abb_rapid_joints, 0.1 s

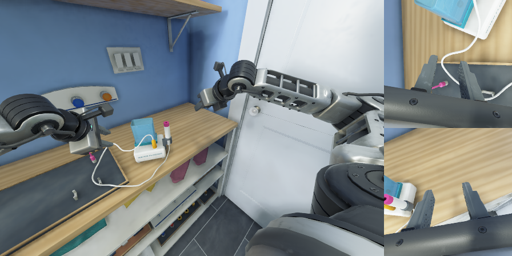R joints 73 86 -56 127 -117 70 49, 467 -364 214, 75 -8 -65, -10 -99 0, 44. L joints 89 23 -82 95 -117 65 -29, 554 -23 155, 55 -37 -75, -77 12 -62, 33. Torso joints 375. Camera 112 -52 418, 68 -49 -55, -59 -81 0
T_ROB_R: MoveAbsJ [72.8,86.1,-56.4,126.8,-117.1,70.1,49.3], vmax, fine, tool0;
T_ROB_R: g_MoveTo 44.3;
T_ROB_L: MoveAbsJ [88.8,22.7,-82.3,94.6,-117.0,65.1,-28.7], vmax, fine, tool0;
T_ROB_L: g_MoveTo 33.1;
Set_torso [375.1];

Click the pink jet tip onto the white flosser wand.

T_ROB_L: MoveAbsJ [85.9,26.2,-78.9,94.0,-116.8,63.8,-18.3], vmax, fine, tool0;
